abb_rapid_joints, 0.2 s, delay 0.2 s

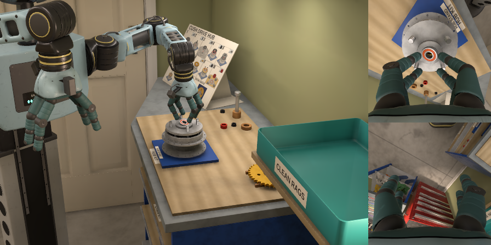R joints 132 17 -126 49 -47 102 114, 560 -191 372, 0 0 -100, 0 100 0, 112, tips 19 -66 131, 19 66 131, -19 66 131, -19 -66 131. L joints 78 107 -75 137 -89 94 -134, 291 400 146, -3 10 -99, -96 -27 0, 30, tips 19 23 131, 19 -23 131, -19 -23 131, -19 23 131. Torso joints 717. Base. Camera 1361 -612 785, -66 62 -41, 68 73 0
T_ROB_R: MoveAbsJ [131.8,16.7,-126.0,49.2,-47.0,101.7,114.0], vmax, fine, tool0;
T_ROB_R: g_MoveTo 111.7;
T_ROB_R: Set_thumb [18.6,-65.9,131.2];
T_ROB_R: Set_index [18.6,65.7,131.2];
T_ROB_R: Set_middle [-18.6,65.7,131.2];
T_ROB_R: Set_ring [-18.6,-65.7,131.2];
T_ROB_L: MoveAbsJ [77.6,107.3,-74.6,137.2,-89.2,94.0,-134.2], vmax, fine, tool0;
T_ROB_L: g_MoveTo 30.4;
T_ROB_L: Set_thumb [18.8,23.3,131.1];
T_ROB_L: Set_index [18.6,-23.3,131.2];
T_ROB_L: Set_middle [-18.6,-23.3,131.1];
T_ROB_L: Set_ring [-18.6,23.2,130.9];
Set_torso [717.3];
Set_base [0.0,0.0,0.0];

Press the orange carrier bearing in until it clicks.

T_ROB_L: MoveAbsJ [77.1,106.5,-73.7,137.5,-90.8,96.4,-133.3], vmax, fine, tool0;
T_ROB_L: g_MoveTo 30.1;
T_ROB_L: Set_thumb [18.8,23.3,131.2];
T_ROB_L: Set_index [18.6,-23.5,131.6];
T_ROB_L: Set_middle [-18.6,-23.5,131.1];
T_ROB_L: Set_ring [-18.6,23.7,131.0];
